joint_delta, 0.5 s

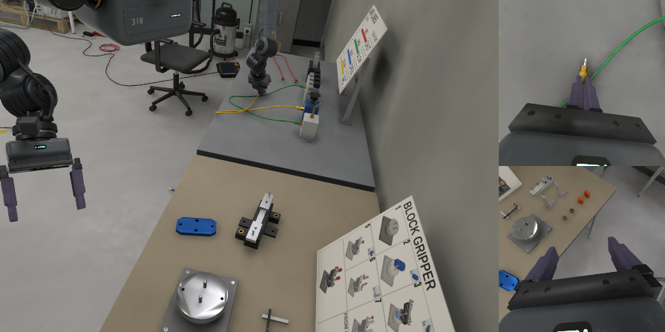R joints 9 113 -39 133 -26 -39 -57, 414 -508 1081, 64 -31 -70, -26 -95 18, 94. L joints 21 96 -94 116 -34 -50 27, 72 609 844, -12 53 -84, 98 21 0, 4. Torso joints 506. Base. Camera 916 -639 1556, -44 65 -62, 76 64 13

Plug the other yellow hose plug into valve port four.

L477528483480581535442496 B500500500
